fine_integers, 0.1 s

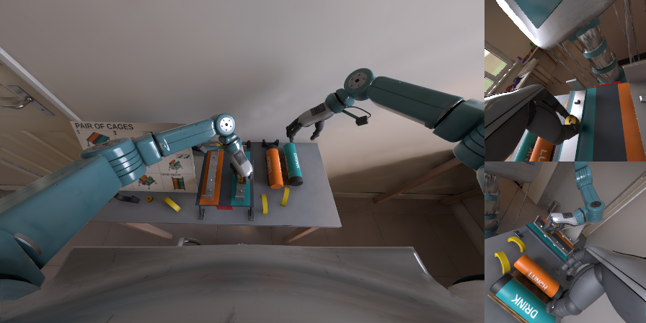R 507 -221 993, 0 0 -100, -1 100 0, 64, tips 15 7 124, 24 86 125, 7 86 125. L 384 2 898, 1 -1 -100, 74 67 0, 8, tips 21 -30 124, 15 -63 127, 7 -44 67. Base. Head 0 57. Camera 109 0 1448, 54 0 -84, 0 -100 0
50721,-22143,99295,138,-31415,63,6358,1480,735,12437,2391,8598,12521,669,8588,12520,38399,164,89807,12699,28620,-148,846,2141,-3009,12400,1495,-6306,12666,663,-4403,6655,0,0,0,16,9996

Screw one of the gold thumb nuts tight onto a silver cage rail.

50691,-22115,99301,138,-31416,68,6332,1485,748,12440,2390,8577,12521,670,8581,12522,38320,248,89830,12827,28584,-49,0,1644,-6251,10896,2282,-2453,10583,663,-4403,6355,7,-11,-2,13,9994
